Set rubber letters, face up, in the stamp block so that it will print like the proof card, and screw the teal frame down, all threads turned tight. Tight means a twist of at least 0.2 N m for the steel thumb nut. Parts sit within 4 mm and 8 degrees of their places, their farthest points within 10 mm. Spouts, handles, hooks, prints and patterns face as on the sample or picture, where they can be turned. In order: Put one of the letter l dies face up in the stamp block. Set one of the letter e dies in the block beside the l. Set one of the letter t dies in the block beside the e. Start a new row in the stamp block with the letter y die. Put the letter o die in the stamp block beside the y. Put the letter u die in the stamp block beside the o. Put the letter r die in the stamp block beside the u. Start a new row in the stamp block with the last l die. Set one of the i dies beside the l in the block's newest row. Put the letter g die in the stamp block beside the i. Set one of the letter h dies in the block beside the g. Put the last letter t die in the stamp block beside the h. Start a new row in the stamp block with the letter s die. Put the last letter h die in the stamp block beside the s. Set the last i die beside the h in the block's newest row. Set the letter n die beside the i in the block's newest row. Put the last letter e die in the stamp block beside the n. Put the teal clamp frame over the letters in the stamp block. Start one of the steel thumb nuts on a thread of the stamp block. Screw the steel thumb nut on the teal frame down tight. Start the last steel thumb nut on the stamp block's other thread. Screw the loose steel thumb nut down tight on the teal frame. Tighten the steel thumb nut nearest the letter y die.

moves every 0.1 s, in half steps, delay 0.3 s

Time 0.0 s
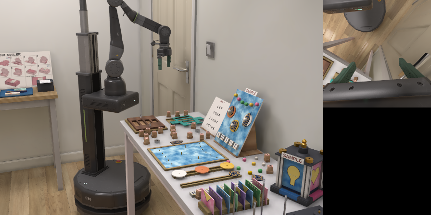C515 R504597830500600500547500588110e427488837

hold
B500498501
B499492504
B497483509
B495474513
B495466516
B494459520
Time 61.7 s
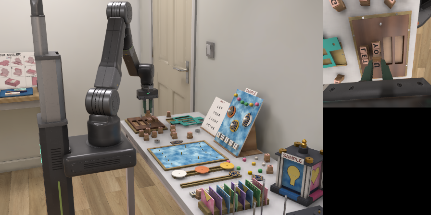C515 R480640724500600500406500466019e452505680

R501518497
R498526496
R499528498
R501524497
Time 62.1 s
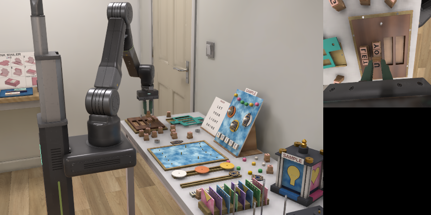C515 R481642724500600500406500466019e452506681

R501518497
R500514496
R502512495
R502508495
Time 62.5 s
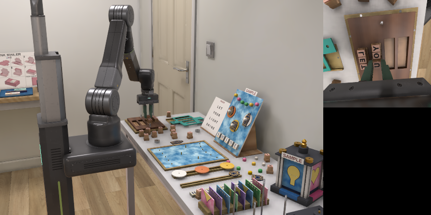C515 R480648724500600500406500466019e453509685

R502504495
R500504496
hold
hold
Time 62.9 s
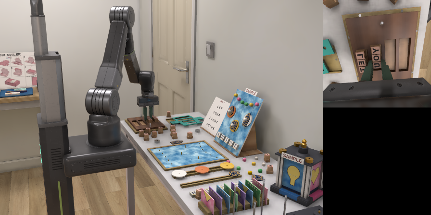C515 R481650723500600500406500466019e454510687

R500500496500500500510
R500500496500500500505
hold
hold
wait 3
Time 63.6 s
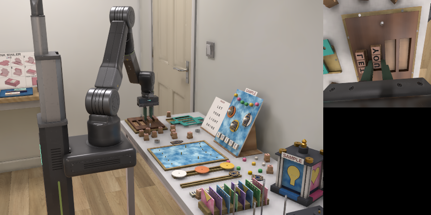C515 R481650723500600500406500466024e454510687

R500494500
R502488499
R501478497
R500470496
R499466489500504500500
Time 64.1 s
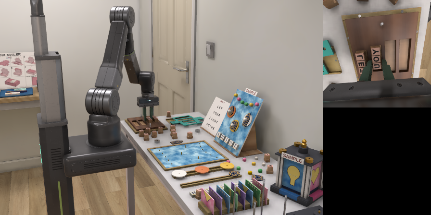C515 R481649723500600500406500466024e454510686

R499468478500512500506
R501474452500526500500
R500484425500540500500
R503492403500552500500
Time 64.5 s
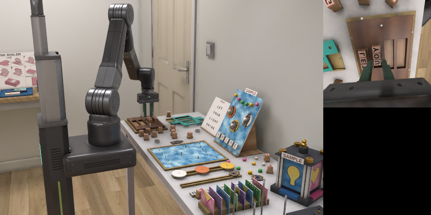C515 R481643722500600500405500469024e452505680

R502498390500560500500
R500504391498558501500
R502510402498552501500
R502516428500540500500
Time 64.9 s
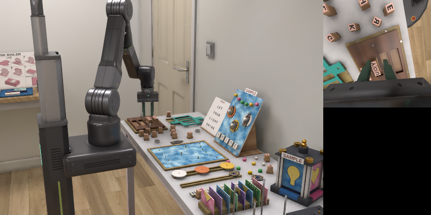C515 R481640701500600501400500508030e453499669

R500518454500524500500
R499518478500512500500
R501514493
hold
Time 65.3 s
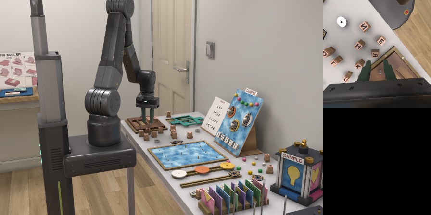C515 R482643685500600500407500537030e455498665

hold
R499500498
hold
hold
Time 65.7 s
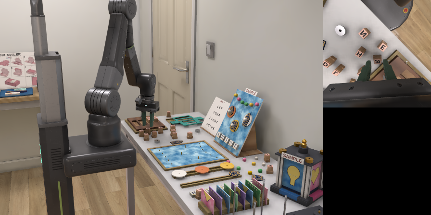C515 R482645684500600500408500539030e457499667

R500502500
R500508500
R499514498
R499520498
R499522498
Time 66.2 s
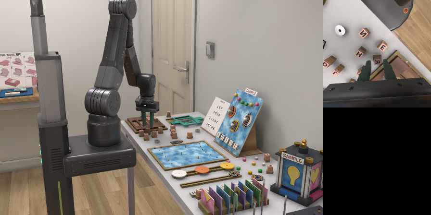C515 R482646685500600500408500539030e457500668

R499520498
R499514498
R499510498
hold
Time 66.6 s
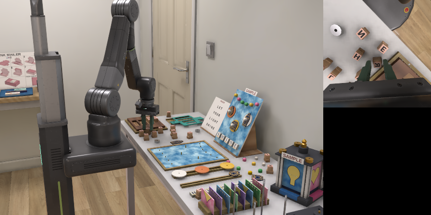C515 R482651684500600500408500539030e459503674

hold
R502498499500500500470
hold
R499500498
hold
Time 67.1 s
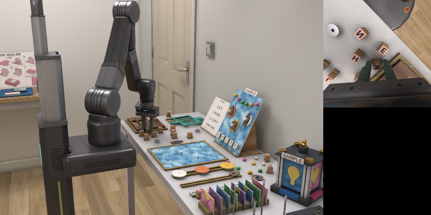C515 R482652685500600500408500539030e460504675

hold
hold
hold
hold
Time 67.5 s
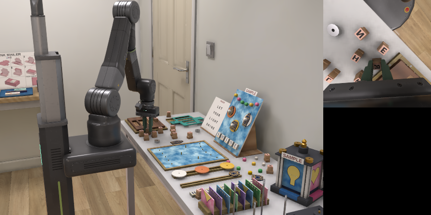C515 R482652685500600500408500539019e460504675

R499492498
R499480498
R499460498
R500446500500502500500
R501442506500512500500
R500448516500528500500
R497464533500552500500
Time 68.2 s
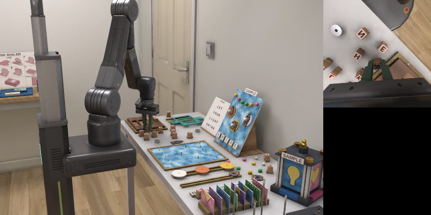C515 R481645685500600500408500539019e456499666

R497480545500572500500
R498492556500586500500
R498498560500594500500
R496498561500596500500
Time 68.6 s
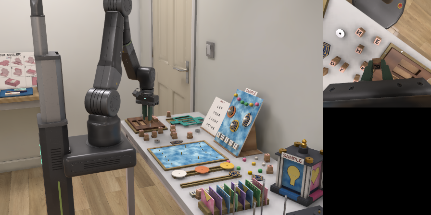C515 R481636691500600500428500570019e451496660

R495498559500598500500
R496500561502598499500
R496500561502598499500
R495498559502598499500
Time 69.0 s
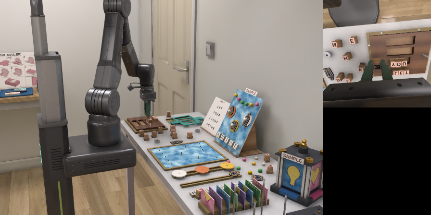C515 R481636703500600499483501599019e451498667

R497500558500596500500
R496502556501592502500
R496504552502586499500
R498510539502568499500
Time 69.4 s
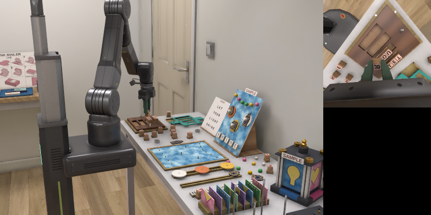C515 R480636718500600499562501579019e450502674

R498516526502546499500
R498516513500524500500
R499510503500510500500
R499506498
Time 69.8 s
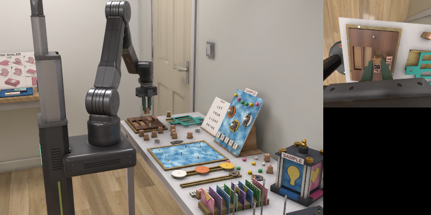C515 R479639728500600499593500538019e451505681

R501502497
hold
hold
R499502498
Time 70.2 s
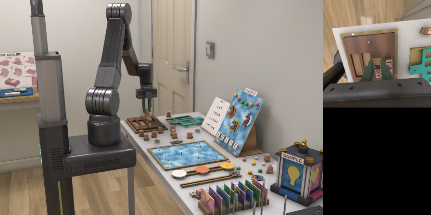C515 R479640728500600499594500533019e451507682

R499508498
R501516497
R503520496
R502520495
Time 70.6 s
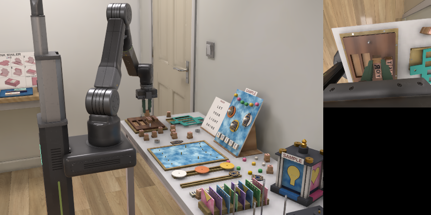C515 R479641728500600499594500534019e451507683

R500518496
R500516496
R500514496
R501514497
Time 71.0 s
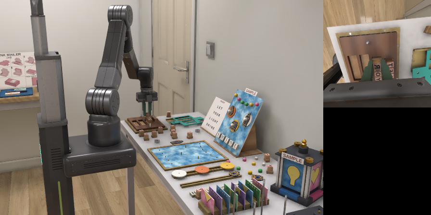C515 R479646728500600499594500534019e452509686

R499516498
R499516498
R499506498
hold
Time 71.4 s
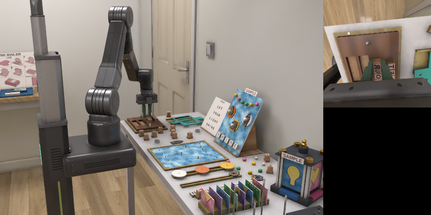C515 R479649728500600499594500534019e453511688

hold
R501500497500500500510
R501500497500500500505
hold
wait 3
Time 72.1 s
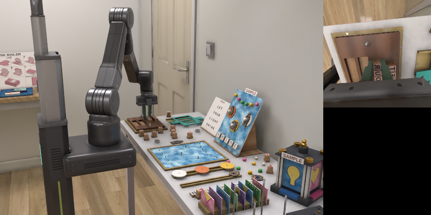C515 R479650728500600499594500534020e453512689

R499496498
R499492498
R499482498
R499470498
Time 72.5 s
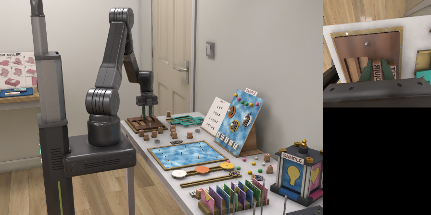C515 R479650728500600499594500534024e453512689

R505464493502500499506
R512464480
R527470458
R545482435501502502500
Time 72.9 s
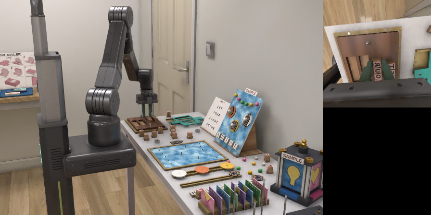C515 R480644727500600500594500534024e452508684

R559492416
R569498404500504500500
R571500396
R573500395499504498500
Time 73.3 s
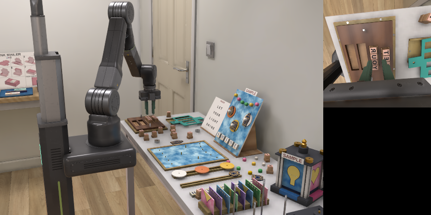C515 R489640714500600500594500533030e457504676

R571502396
R568504402500504500500
R556508418
R539518442499502498500
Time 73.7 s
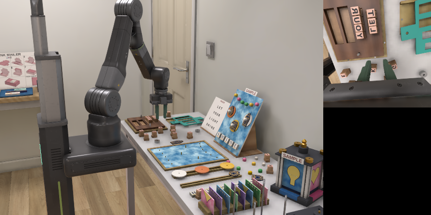C515 R503640695500600500595500530030e467501666

R523520467
R509518486
R502512495
hold
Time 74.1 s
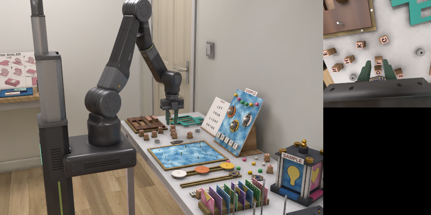C515 R514643679500600501596500528030e475503662

hold
hold
hold
hold
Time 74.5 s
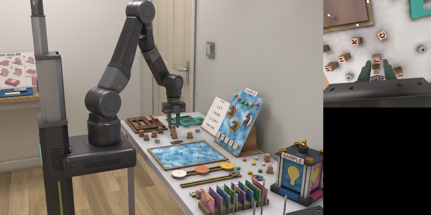C515 R514645678500600500596500528030e476504663

R498498501
hold
R497500499
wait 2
R499502498
R499506498
R497514499500498500500
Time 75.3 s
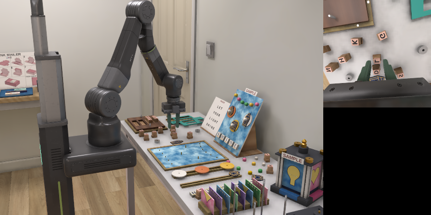C515 R514646679500600500596500528030e476504663

R497520499
R499522498
R499520498
R499514498
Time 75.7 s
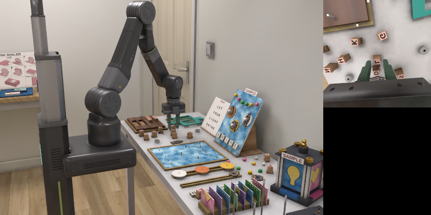C515 R514648679500600500596500529030e478506665

R499508498
hold
hold
R497500499500500500470
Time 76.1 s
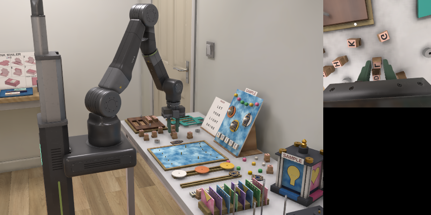C515 R514652679500600500596500529030e480508668

hold
hold
R499498498
hold
hold
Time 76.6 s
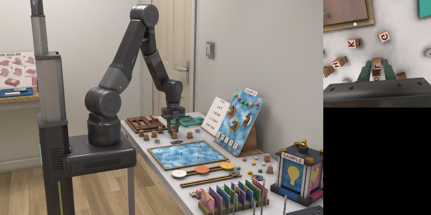C515 R514652679500600500596500529021e481508668

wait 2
R499490498
R499478498
R499458498
R496442502
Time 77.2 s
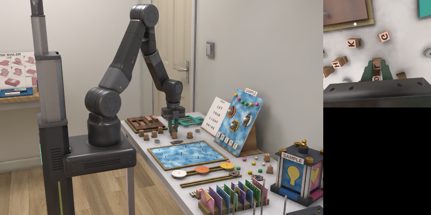C515 R514652679500600500596500529019e480507667

R483440511500498500500
R468448524
R445466545
R424482561500498500500
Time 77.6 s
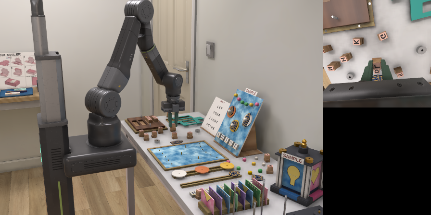C515 R512639681500600500595500530019e472501661

R410492573500496500500
R406496578501496502500
R407502577
R414506571501498502500
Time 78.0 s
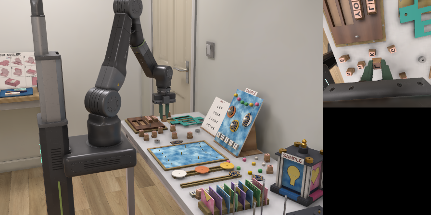C515 R495636695501600499595499532019e460498662

R432510555
R452516537501498502500
R476518519
R492514506
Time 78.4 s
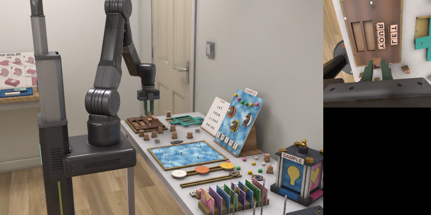C515 R478637708500600499594500533019e450499669

hold
R499502498
hold
hold
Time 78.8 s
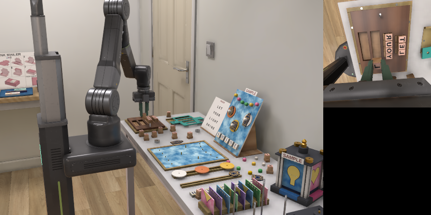C515 R476640710500600500594501534019e449501673

hold
hold
R501498497
R503498496
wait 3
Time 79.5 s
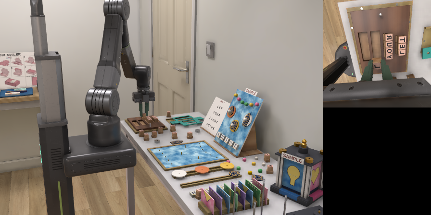C515 R476640710500600500594500534019e450501673

R499504498
R499510498
R501518497
R501524497
R500526500502500499500
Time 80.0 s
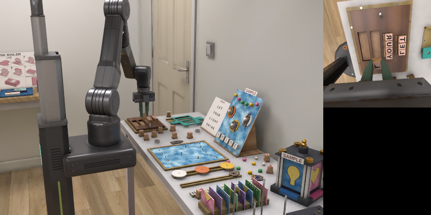C515 R476641710500600500594501534019e450501674

R499524498
R501520497
R502514495
R502510495
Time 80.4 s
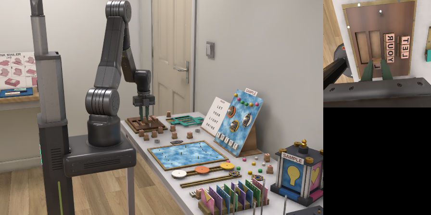C515 R476647710500600500594500534019e451504679

R502508495
R500506496
hold
R501502497
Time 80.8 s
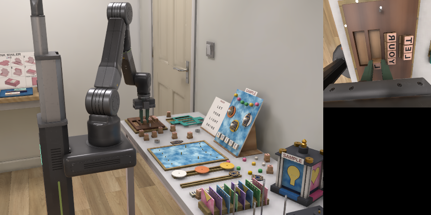C515 R476650710500600500594500534019e452506681

hold
hold
R501502497500500500510
R501502497500500500505
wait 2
R499496498
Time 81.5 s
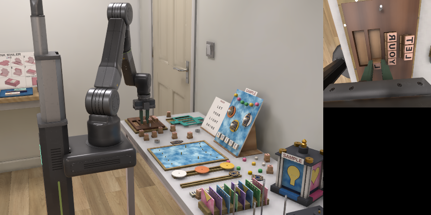C515 R476650709500600500594500534022e452506681

R499490498
R501480497
R501470497
R505464493500502500509
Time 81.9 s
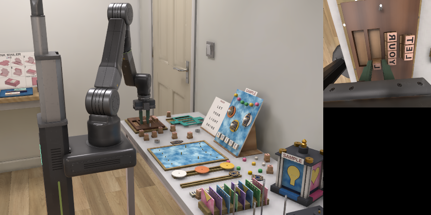C515 R476649709500600500594500534024e452506681

R514464483503504501500
R532470467503510501500
R553478447505518502500
R569484429508526502500
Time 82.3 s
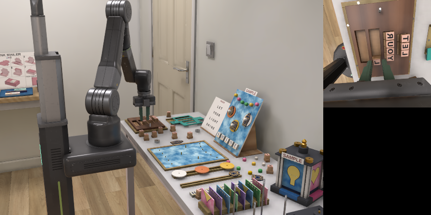C515 R477643708500600500594500533024e451502674

R581490418510530502500
R587492412510530502500
R589492412509530500500
R589492412509532500500
